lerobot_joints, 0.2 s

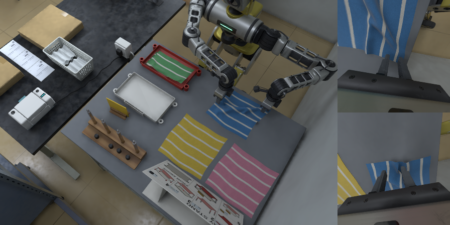R joints 98 -23 -89 52 -83 93 -14, 402 189 55, 0 0 -100, -100 -1 0, 40. L joints 108 94 -99 124 94 -99 -60, 305 396 43, -1 0 -100, -100 0 1, 24. Torso joints 237. Base. Camera 1097 405 1236, -35 -29 -89, -62 78 -1
{"right_j1.pos": 97.7, "right_j2.pos": -23.4, "right_j3.pos": -88.8, "right_j4.pos": 52.2, "right_j5.pos": -83.3, "right_j6.pos": 92.7, "right_j7.pos": -14.4, "right_grip.pos": 36, "left_j1.pos": 108.2, "left_j2.pos": 94.2, "left_j3.pos": -98.6, "left_j4.pos": 123.5, "left_j5.pos": 94.5, "left_j6.pos": -98.8, "left_j7.pos": -60.0, "left_grip.pos": 22, "t1.pos": 237.1, "forward.pos": 0.0, "left.pos": 0.0, "turn_left.pos": 0.0}

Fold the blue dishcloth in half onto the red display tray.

{"right_j1.pos": 97.7, "right_j2.pos": -23.4, "right_j3.pos": -88.8, "right_j4.pos": 52.2, "right_j5.pos": -83.3, "right_j6.pos": 92.7, "right_j7.pos": -14.4, "right_grip.pos": 36, "left_j1.pos": 107.8, "left_j2.pos": 90.4, "left_j3.pos": -98.2, "left_j4.pos": 120.4, "left_j5.pos": 95.1, "left_j6.pos": -98.5, "left_j7.pos": -58.9, "left_grip.pos": 24, "t1.pos": 237.1, "forward.pos": 0.1, "left.pos": 0.0, "turn_left.pos": 0.0}
